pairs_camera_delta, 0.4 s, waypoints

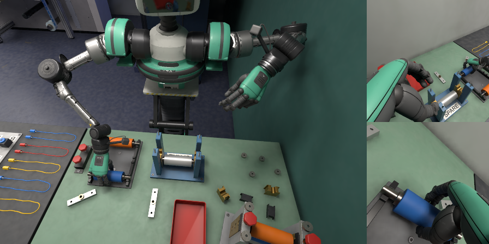R -329 242 839, -2 62 78, -9 78 -62, 40, tips 15 18 124, 24 73 125, 7 73 125, -10 40 59, -21 40 53. L 138 -74 605, -55 36 76, 35 -72 60, 38, tips 15 -21 124, 24 -73 125, 6 -73 125, -10 -41 66, -22 -39 59. Base. Camera 849, 1 -62 -78

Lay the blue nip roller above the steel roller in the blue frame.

R: position x=+1 y=-14 z=-17 grip=-14 thumb thumb_x=+3 thumb_y=+33 thumb_z=-10 index index_x=-2 index_y=-17 index_z=-4 middle middle_x=-1 middle_y=-17 middle_z=-5 ring ring_x=-1 ring_y=+2 ring_z=-2 little little_x=+0 little_y=+1 little_z=-1 | L: position x=+0 y=+0 z=+0 grip=+1 thumb thumb_x=+0 thumb_y=+0 thumb_z=+0 index index_x=+0 index_y=+0 index_z=+0 ring ring_x=+0 ring_y=+0 ring_z=+0 little little_x=+0 little_y=+0 little_z=+0 | base forward=+0 left=+0 turn_left=+0.0
